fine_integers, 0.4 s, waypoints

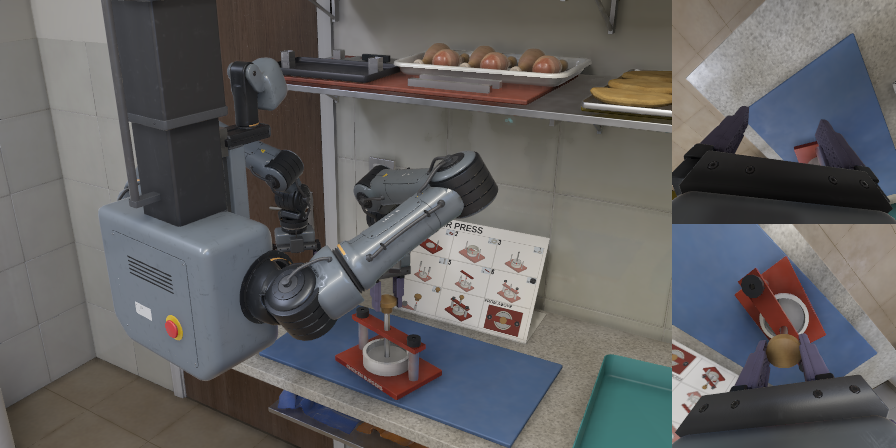R 420 -128 187, 0 0 -100, -86 50 0, 42. L 419 160 171, 0 0 -100, 79 -61 0, 94. Base. Camera -686 -994 951, 68 63 -38, 67 -74 -3
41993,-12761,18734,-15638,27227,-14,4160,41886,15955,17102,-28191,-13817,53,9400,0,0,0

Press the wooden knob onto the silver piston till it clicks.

41977,-12724,19668,-15657,27256,4,3173,41872,15904,17183,-28192,-13819,55,9400,-1,-3,-1
